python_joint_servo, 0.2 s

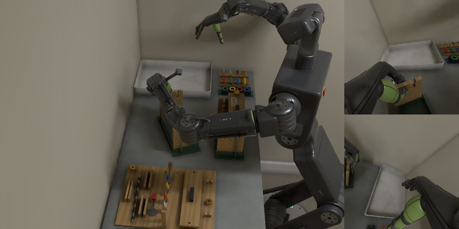R joints 88 59 -59 117 -108 96 -129, 470 -248 329, 0 0 -100, 100 1 0, 96, tips 15 -12 123, 21 106 124, 4 106 125, -13 107 122, -28 104 102. L joints 76 24 -77 69 103 -55 -5, 561 -6 155, -29 -29 -91, -66 75 -3, 5, tips 15 -37 124, 22 -56 126, 7 -57 125, -10 -43 56, -22 -41 51. Torso joints 448. Base. Camera -61 1376 1390, 30 -68 -67, -92 -40 -1
right.servo_j([1.536, 1.022, -1.022, 2.039, -1.892, 1.669, -2.244])
right.gripper.move(0.096)
right.move_thumb(0.015, -0.012, 0.123)
right.move_index(0.021, 0.106, 0.124)
right.move_middle(0.004, 0.106, 0.125)
right.move_ring(-0.013, 0.107, 0.122)
right.move_little(-0.028, 0.104, 0.102)
left.servo_j([1.332, 0.414, -1.352, 1.212, 1.796, -0.958, -0.082])
left.gripper.move(0.005)
left.move_thumb(0.015, -0.037, 0.124)
left.move_index(0.022, -0.056, 0.126)
left.move_middle(0.007, -0.057, 0.125)
left.move_ring(-0.010, -0.043, 0.056)
left.move_little(-0.022, -0.041, 0.051)
torso.move(0.448)
base.move(0.000, 0.000, 0.000)

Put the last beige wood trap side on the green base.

left.servo_j([1.312, 0.408, -1.351, 1.202, 1.790, -0.947, -0.097])
left.gripper.move(0.000)
left.move_thumb(0.017, -0.055, 0.117)
left.move_index(0.021, -0.046, 0.122)
left.move_middle(0.006, -0.049, 0.122)
